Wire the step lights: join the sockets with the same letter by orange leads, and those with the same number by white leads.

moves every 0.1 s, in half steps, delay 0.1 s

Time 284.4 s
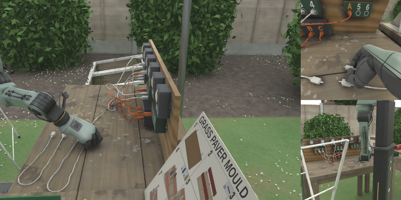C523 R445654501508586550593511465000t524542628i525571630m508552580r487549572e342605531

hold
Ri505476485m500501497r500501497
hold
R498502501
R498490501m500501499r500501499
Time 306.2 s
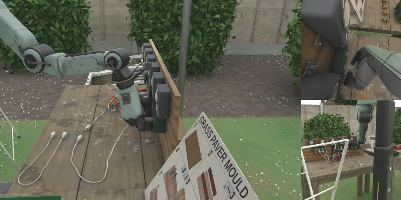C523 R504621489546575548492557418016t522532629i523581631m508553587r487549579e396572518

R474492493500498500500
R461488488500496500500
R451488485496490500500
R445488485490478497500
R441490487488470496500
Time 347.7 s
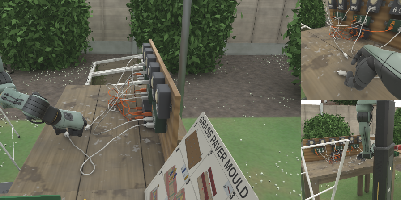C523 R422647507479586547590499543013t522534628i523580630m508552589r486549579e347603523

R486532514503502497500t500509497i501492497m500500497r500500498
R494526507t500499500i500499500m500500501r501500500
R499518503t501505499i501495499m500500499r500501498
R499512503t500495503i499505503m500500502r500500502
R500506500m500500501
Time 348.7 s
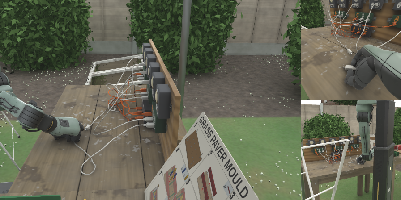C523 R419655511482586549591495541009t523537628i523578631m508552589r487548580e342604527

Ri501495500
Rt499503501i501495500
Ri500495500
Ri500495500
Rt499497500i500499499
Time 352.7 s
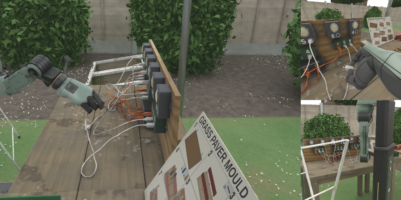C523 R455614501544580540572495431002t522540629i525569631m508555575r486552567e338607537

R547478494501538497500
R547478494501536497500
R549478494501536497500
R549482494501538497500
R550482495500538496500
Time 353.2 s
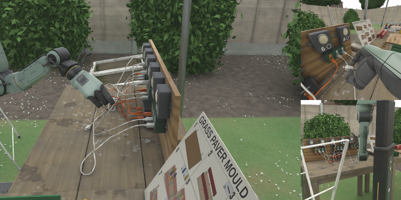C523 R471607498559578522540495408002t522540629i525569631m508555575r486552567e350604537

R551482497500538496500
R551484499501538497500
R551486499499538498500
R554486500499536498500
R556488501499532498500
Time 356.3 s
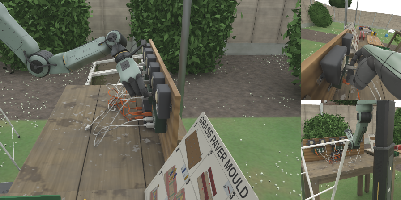C523 R502600497549587493500492400002t522540628i524569631m508554575r486552567e390583539

hold
hold
hold
hold
R503504501
R503506503
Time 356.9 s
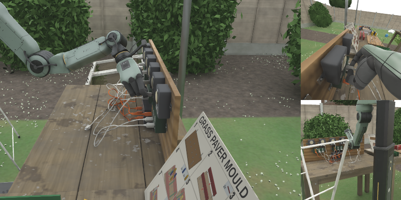C523 R502600497549587493500492400002t523540628i524569631m508554575r486552567e390583539

R505506502
hold
R507500502
R509500501
R511500500
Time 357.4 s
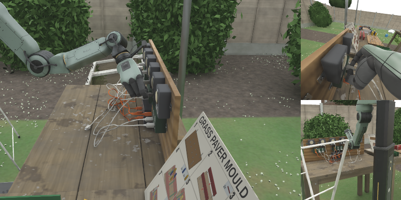C523 R502601497549587493500492400002t524540628i524569631m508554575r486552567e390583539

R511500500
hold
hold
hold
hold
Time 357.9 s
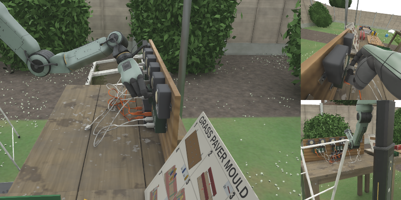C523 R503601497549587493500492400002t523540628i524569631m508554575r486552567e390582539

hold
hold
R503502501
hold
hold
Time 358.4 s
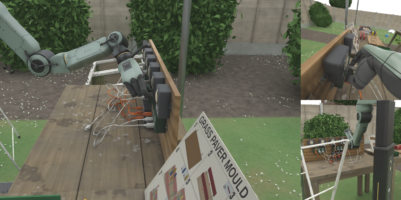C523 R504601498549587493500492400002t524540628i524569631m508554575r486552567e391582539

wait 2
R503502501
R503504501
R504504500
hold
R506504500
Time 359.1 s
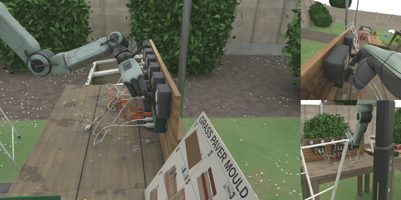C523 R504601498549587493500492400002t524540628i524569631m508554575r486552567e391582540

hold
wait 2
R504504500
R500504500
R497502499
R496502500
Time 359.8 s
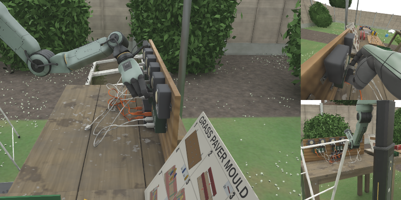C523 R504601498549587493500492400002t524540628i524569631m508554575r486552567e390582539

hold
R496504500
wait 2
R500502500
R506502500
R509504501
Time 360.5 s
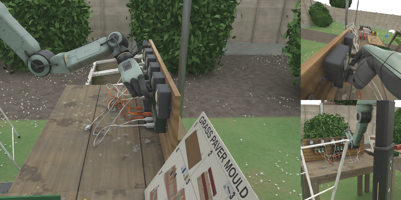C523 R504601498549587493500492400002t524540628i524569631m508554575r486552567e391582539

R511504500t502525486
R506502500
R503502501
hold
hold
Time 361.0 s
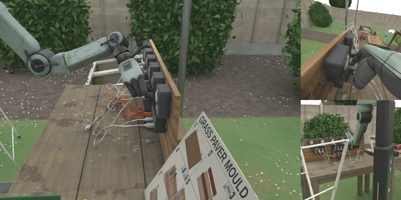C523 R504601498549587493500492400002t524540628i524569631m508554575r486552567e391582539

R500500500
hold
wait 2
R500500500
hold
hold
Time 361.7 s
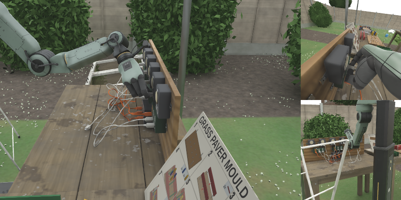C523 R504601498549587493500492400002t524540629i524569631m508554575r486552567e391582539

hold
Rt502518491i504482489
Rt500505498i501494498
Rt500499500i500501500
hold
Rt500499500
Rt500499500i500501500
Rt500496500i499503500
Rt500493500i499509499m500499505r500498504
Rt500491500i499510499m500499507r500497507
Rt499496500i499507499m500500507r500497508
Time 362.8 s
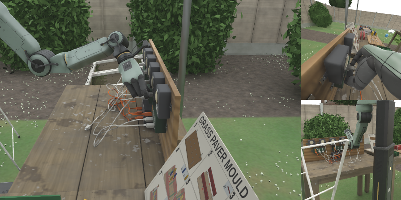C523 R504601498549587493500492400014t524532629i523578631m508553580r487550571e391582539

Rt499500500i500502500m500500507r500499507
Rm500500506r500500505
R498498501m500499506r500500504
R489496500
R476494499
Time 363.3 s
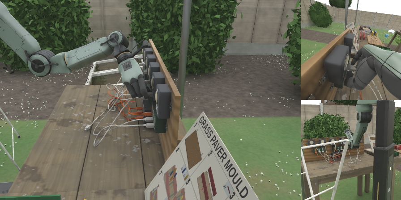C523 R503600498549587493500492400015t523532629i523580631m508553589r487548579e390583539

R460490496500496504500
R452484498500492511500
R446486500499486520500
R447488502498480527500
R446494504497476529500
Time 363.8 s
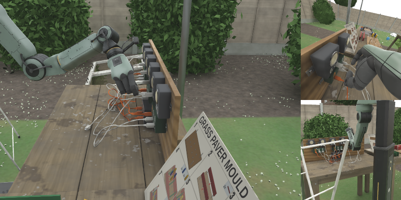C523 R489597498537593497511492401015t523532629i523580631m508553589r487548580e384587538

R445498509495476530500
R448504514494476528500
R452510519494476528500
R452514521492476529500
R455516522490476530500
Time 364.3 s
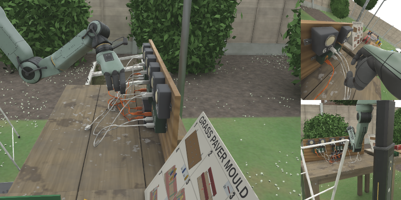C523 R474599502512599496536492407015t523532629i523580631m508553589r487548580e380591539

R456520524489476528500
R458522525489476526500
R461524526486476525500
R464526529486476525500
R464528529486476525500
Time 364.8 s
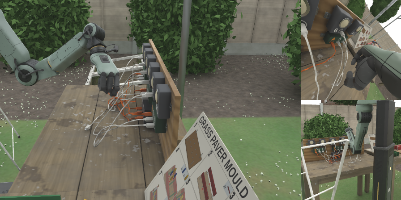C523 R462606508490598484558493419015t523532629i523580631m508553589r487548580e373595543

R464530529485476523500
R466532528484476524500
R469532530483476522500
R469532530482476520500
R469534530482474520500
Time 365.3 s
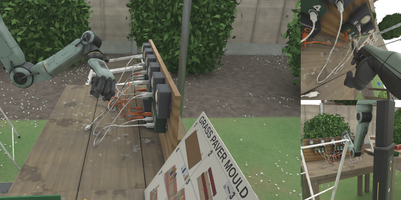C523 R452614516475590464577496436015t523532629i523580631m508553589r487548580e363600548

R471534529479474519500
R471536529479476519500
R473538530479474517500
R475538529479474517500
R474540527478476515500
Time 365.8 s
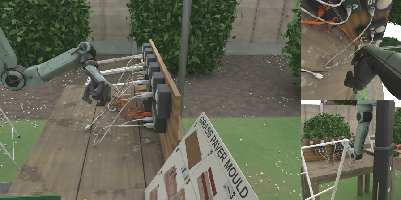C523 R445622522472577443590499455015t523532629i523580631m508553589r487548580e353603551

R476542527479476513500
R477544524481476512500
R479546523483478511500
R483544517490488506500
R489540511
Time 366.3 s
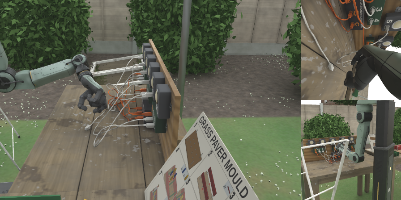C523 R439634528478562424597504475015t523532629i523580631m508553589r487548580e341606551

R496522506
R499506503
R500500500
hold
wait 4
R498526494498498494500t500502500i500498500
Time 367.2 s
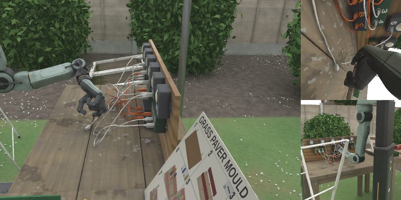C523 R438638529478562424597504475015t523532629i523580631m508553589r487548580e339607551

R494550491497496488500t500502499i500497499
R493556492497496488500t500508498i501492497m500500497r500500497
R496548495499498492500t499501500i500499500m499500500r500501500
R499540496499498496500t500504499i501496499m500500499r500500499
R499528498t500497501i500504501m500500502r500500502
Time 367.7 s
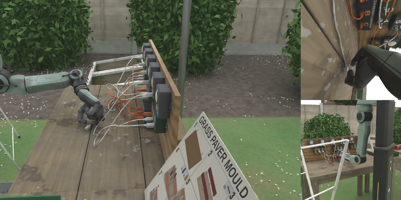C523 R437649527485562423597496477008t522537628i524575629m508552588r487549578e334607549

R500518500t500498501
R500512500i499503501
R500506500
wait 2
Rt501503500i500497500
Rt501504500i501495500
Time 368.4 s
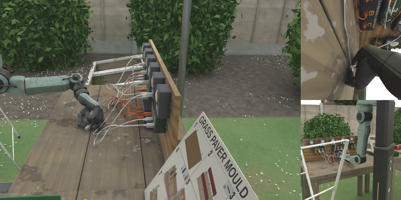C523 R437653527485561422597495478011t521535628i523578630m508552590r487548580e334607549

R499502498
Ri501495500
Ri501495500
Rt500501500i500495500
Rt500502500i500495500
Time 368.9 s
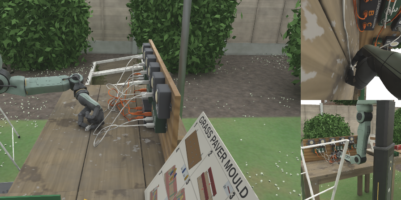C523 R437653527486562422597495478004t522539628i524572631m508552590r487548580e334607549

Rt500503501i500498500
Rt502508497i502491496m500500498r500500498
Rt503518491i504482490m500499496r500500496
Rt504525485i505475484
Rm500500496r500500496
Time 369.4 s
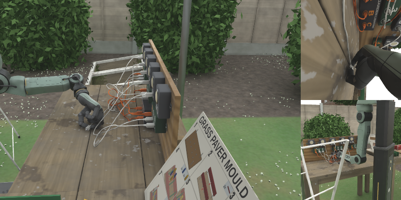C523 R437653527486562423597495478001t522541628i524570631m508552587r487548577e334607549

Rm500500496r500500497
Rm500500496r500500497
Rm500500496r500501497
hold
Rm500500496r500501497
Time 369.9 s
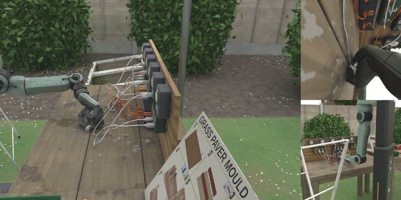C523 R437653527486562422597495478000t522542628i525570631m508552581r487549573e334607549

hold
Rm500501497r500501497
hold
hold
R498492501m500501499r500501499
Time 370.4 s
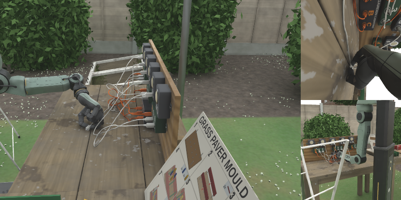C523 R437653527486562422597495478001t522542628i525570631m508553577r486550568e334607549

R497478499
R500460496499496503500t504522487i504477485m500501499r500501499
R501448491497490503500t503520489i503479487m500501498r500501498
R503446486492480507500t503516492i503483490m500501497
R505448479488472513500t502514493i502484491m500500498
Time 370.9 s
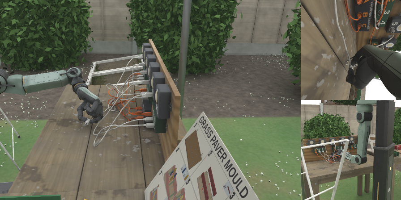C523 R438642525490559420599498486002t521542629i525570631m508555574r486552566e330608548

R509450475486468514500t503517491i503482489m500500501
R512454470486468514500t503520489i504480488r500500501
R513456467487468511500t504522487i505477485
R514458464487466511500t504524486i504476484
R516462464487466510500t504525485i504475483
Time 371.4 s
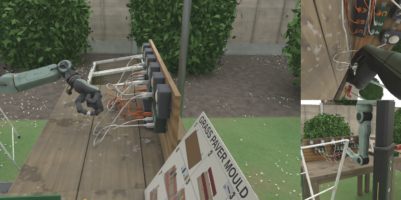C523 R442629517509549413598511517001t521542629i525570632m508555575r486552567e324608546

R517464461487466510500
R518466458487464510500
R520466458487464510500
R522466459488466509500
R524468458490468508500
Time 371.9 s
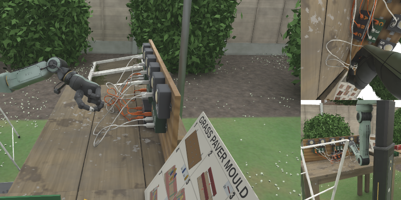C523 R448619506534541415586523546001t521542629i525570632m508555575r486552567e322608546

R524472456490466508500
R525472456488466509500
R529472454489466511500
R531474453491466510500
R535474452491464510500
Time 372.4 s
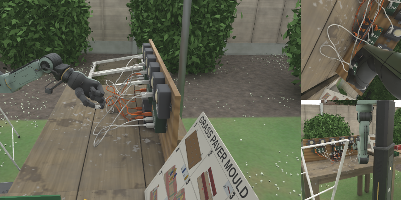C523 R457611493556537426565535568001t521542629i525570632m508555575r486552567e333608542

R538474450492464512500
R540476448493466514500
R540478450493468514500
R528484467495478509500t506524486
R510494487497490503500
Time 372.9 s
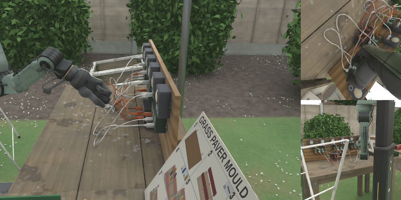C523 R467605481572539443538546580001t521542629i525570632m508555575r486552567e351603529

R500500500t505521488i504478486
Rt504518491i503482489m500500498r500501499
Rt504513493i502485491r500501498
Rt504512494i502487492m500500499r500500499
R509496490499496503500m500500501r500499500
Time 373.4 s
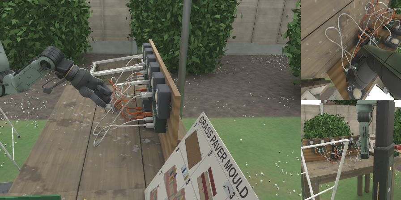C523 R468605481573539444537547580002t522541629i524570632m508555574r486553566e351603529

R528488472495482510500
R546482454491472516500t502513494i502487493r500500501
R556482446490468517500t502515493i502485492m500499501r500500501
R561484448490468517500t502518491i502482490
R563482452487470516500t502520489i501480487
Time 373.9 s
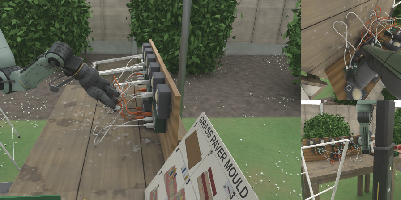C523 R480602471579545459511556582001t523541629i530569631m508554575r486552567e370591514

R565484457485472517500t503522487i499478485
R566488465486474514500t505525485i504476483
R565492474487480511500t505526484i504475482
R558496484492490507500
R543498494
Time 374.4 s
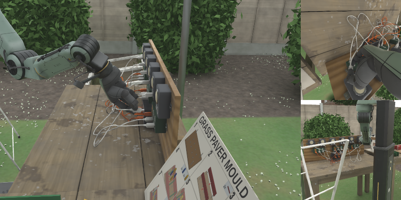C523 R498599462581550470487565575001t522541629i525570632m508554575r486552567e389571503

R522498500
hold
Rt505524486i504477484
Rt505520489i504480487m500501499r500500499
Rt504516492i503484490m500501498r500501498
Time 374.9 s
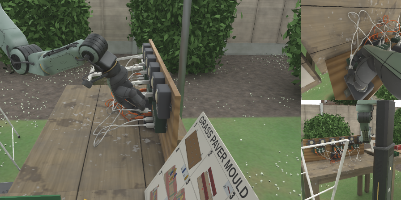C523 R501599462581550470487565575001t522541629i525569632m508554575r486552567e391569503

Rt503513494i502487493r500501499
Rm501500500
Rm500500501r500500501
hold
hold
R510498498500498496500
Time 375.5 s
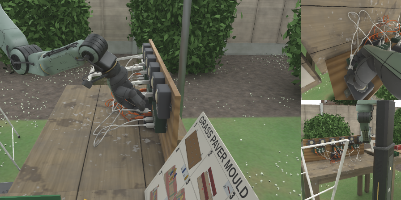C523 R501599462581550470487565575002t523541629i524569632m508555575r486553567e391569503

R521498498501496491500
R521500498501496491500
R515500500502496493500
R512498502
R509498501
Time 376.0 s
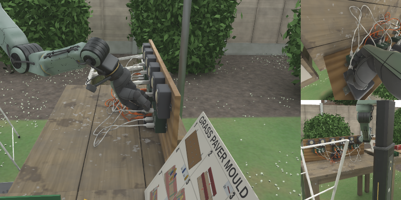C523 R506599462585545473489565575002t523541629i524569632m508555575r486553567e392568502

R507500502
R509498501
R512498502t502516492i503485491m500499501r500499501
R512500502t502518490i504482489
Rt502520489i504480488
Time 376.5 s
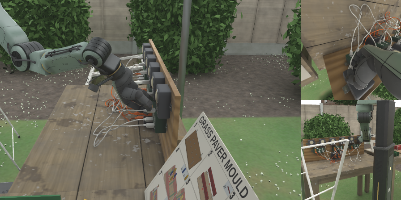C523 R507598462585546473489565575002t523541629i524569632m508554575r486552567e393566502

Rt503523487i505478486
Rt503525485i506476484
R506500500t503526484i505475482
hold
R509500501i506475483
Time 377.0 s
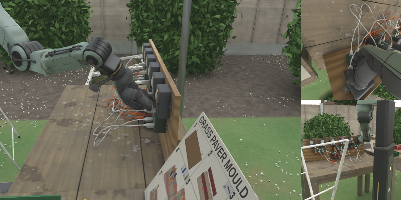C523 R507598462585545473489565575001t524541629i525569631m508554576r486552568e393566502

R511500500
R513500501
R515500500
R518500502
R520500501
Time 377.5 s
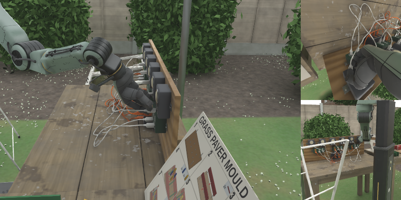C523 R508598462585546473489565575001t524541629i524569631m508554576r486552568e394565502

hold
hold
R517500500498500501500
R519498499
hold
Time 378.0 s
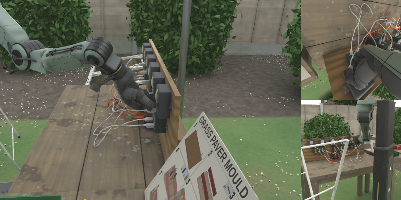C523 R508598462584546473489565575002t525541629i524569631m508554576r486552568e394565502

R522500500500500500500
hold
R519500499
hold
R506500500
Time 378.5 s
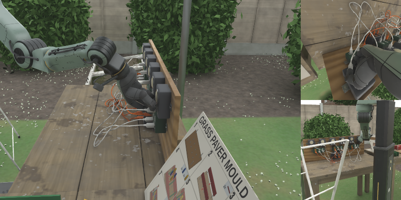C523 R510598463584546473488565575001t525541629i524569631m508554576r486552568e396563502

hold
hold
hold
R506500500500498500500
R507500497499496498500
R510500498499496498500
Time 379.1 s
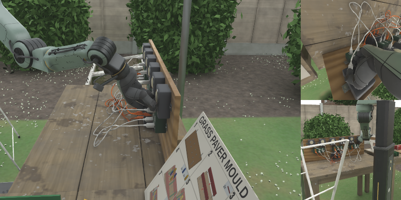C523 R510598463585546474488565575001t525541629i524569631m508554576r486552568e396562501

R510500498500498500500
R513500499
hold
hold
R514502499
